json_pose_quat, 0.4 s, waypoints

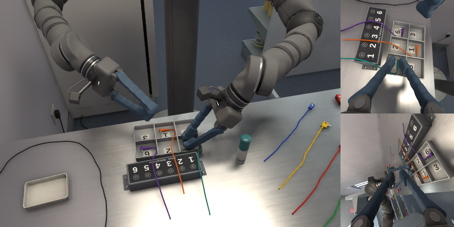R 668 71 122, 27 88 -38, -10 -37 -92, 15. L 658 171 25, 25 -57 -78, -92 -40 0, 12. Camera 1134 256 632, -67 -19 -72, -25 97 -2
{"right": {"position": [0.668, 0.071, 0.122], "rotation": [0.549, -0.823, 0.117, -0.088], "gripper": 0.015}, "left": {"position": [0.658, 0.171, 0.025], "rotation": [0.179, 0.789, -0.519, 0.275], "gripper": 0.012}}

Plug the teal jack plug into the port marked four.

{"right": {"rotation": [0.550, -0.822, 0.115, -0.092]}, "left": {"position": [0.657, 0.171, 0.018], "rotation": [0.179, 0.790, -0.519, 0.274]}}
